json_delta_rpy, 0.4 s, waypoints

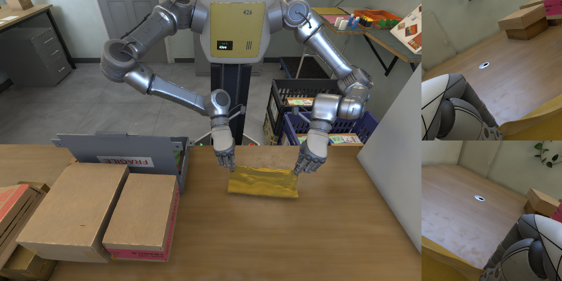R 610 -18 88, 18 21 -96, 98 -2 18, 0, tips 17 43 136, 18 57 136, 7 49 68, -11 47 60. L 625 207 94, 11 -23 -97, -98 12 -14, 0, tips 18 -45 135, 18 -56 136, 7 -48 68, -11 -46 60. Base. Camera 1099 -71 682, -72 -3 -69, -3 100 -1

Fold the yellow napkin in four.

{"right": {"position": {"x": -18.7, "y": 0.9, "z": -17.9}, "rotation": {"roll": 0.0, "pitch": -3.7, "yaw": -0.9}, "thumb": {"thumb_x": 3.0, "thumb_y": 24.1, "thumb_z": -8.2}, "index": {"index_x": 3.8, "index_y": -20.9, "index_z": -9.2}, "middle": {"middle_x": 0.0, "middle_y": -0.2, "middle_z": -0.3}, "ring": {"ring_x": 0.0, "ring_y": 0.1, "ring_z": 0.0}}, "left": {"position": {"x": -19.8, "y": 0.7, "z": -19.0}, "rotation": {"roll": -0.5, "pitch": -2.5, "yaw": 0.5}, "thumb": {"thumb_x": 1.9, "thumb_y": -17.7, "thumb_z": -6.7}, "index": {"index_x": 3.1, "index_y": 17.0, "index_z": -6.5}, "middle": {"middle_x": 0.0, "middle_y": 0.2, "middle_z": 0.2}, "ring": {"ring_x": 0.0, "ring_y": 0.8, "ring_z": 0.6}}, "base": {"forward": 0.0, "left": 0.1, "turn_left": 0.0}}
